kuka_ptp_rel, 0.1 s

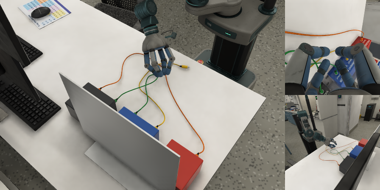R joints 34 -17 24 121 -49 14 -20, 615 44 92, 36 66 -66, 76 20 62, 24, tips 0 -21 157, 22 0 158, 0 22 157, -21 0 157. Torso joints 539. Camera 1213 536 994, -41 -42 -81, -68 73 -4

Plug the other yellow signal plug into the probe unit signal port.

PTP_REL {A1 0.25, A2 -0.16, A3 0.63, A4 -2.00, A5 -0.88, A6 4.12, A7 -1.23}
GRIP(24.5)
